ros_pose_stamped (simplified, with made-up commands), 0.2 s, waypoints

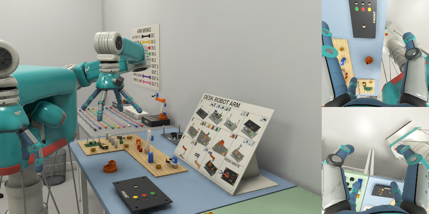R 299 -394 222, 0 0 -100, -15 99 1, 107, tips 0 -60 123, 60 0 124, 0 60 124, -60 0 124. L 357 -16 255, 0 0 -100, -6 -100 0, 126, tips 0 73 123, 96 0 109, 0 -73 123, -96 0 109. Base. Camera 733 -877 450, -24 95 -19, 97 24 -1
right_pose: {position: {x: 0.2985, y: -0.3940, z: 0.2219}, orientation: {x: 0.073, y: -0.997, z: -0.003, w: 0.001}}
right_gripper: {position: 0.1066}
right_thumb: {thumb_x: 0.0000, thumb_y: -0.0602, thumb_z: 0.1233}
right_index: {index_x: 0.0599, index_y: 0.0000, index_z: 0.1235}
right_middle: {middle_x: 0.0000, middle_y: 0.0598, middle_z: 0.1235}
right_ring: {ring_x: -0.0598, ring_y: 0.0000, ring_z: 0.1235}
left_pose: {position: {x: 0.3568, y: -0.0159, z: 0.2553}, orientation: {x: 1.000, y: -0.028, z: 0.000, w: 0.001}}
left_gripper: {position: 0.1261}
left_thumb: {thumb_x: 0.0000, thumb_y: 0.0726, thumb_z: 0.1232}
left_index: {index_x: 0.0961, index_y: 0.0000, index_z: 0.1086}
left_middle: {middle_x: 0.0000, middle_y: -0.0728, middle_z: 0.1231}
left_ring: {ring_x: -0.0961, ring_y: 0.0000, ring_z: 0.1086}
base: {forward: 0.0000, left: 0.0000, turn_left: 0.000}

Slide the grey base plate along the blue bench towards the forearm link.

right_pose: {position: {x: 0.3008, y: -0.3471, z: 0.2029}, orientation: {x: 0.201, y: -0.980, z: -0.003, w: 0.002}}
right_gripper: {position: 0.0821}
right_thumb: {thumb_x: 0.0000, thumb_y: -0.0508, thumb_z: 0.1233}
right_index: {index_x: 0.0427, index_y: 0.0000, index_z: 0.1234}
right_middle: {middle_x: 0.0000, middle_y: 0.0427, middle_z: 0.1234}
right_ring: {ring_x: -0.0427, ring_y: 0.0000, ring_z: 0.1234}
left_pose: {position: {x: 0.3717, y: 0.0733, z: 0.2324}, orientation: {x: 0.998, y: -0.058, z: 0.000, w: 0.001}}
left_thumb: {thumb_x: 0.0000, thumb_y: 0.0727, thumb_z: 0.1231}
left_index: {index_x: 0.0960, index_y: 0.0000, index_z: 0.1088}
left_ring: {ring_x: -0.0960, ring_y: 0.0000, ring_z: 0.1088}
base: {forward: 0.0004, left: 0.0000, turn_left: 0.000}
